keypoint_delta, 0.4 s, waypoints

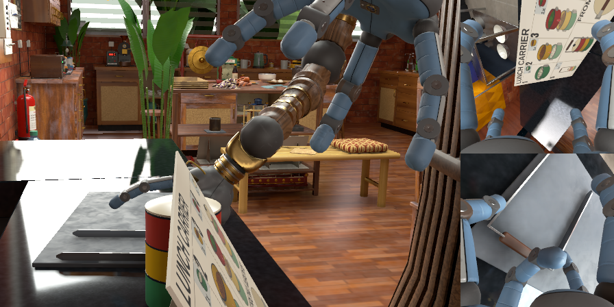R -129 378 1051, -69 73 -3, -4 0 100, 124, tips 0 -75 179, 109 0 179, 0 69 180, 26 0 113. L 80 49 538, -53 79 -31, 24 49 84, 195, tips 0 110 179, 110 0 179, 0 -110 179, -110 0 179. Camera 404, 0 19 98, 100 -2 0

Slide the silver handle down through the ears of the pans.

R500495500499500515500500485t500522497i500500500m500483498r500500500 L500500500
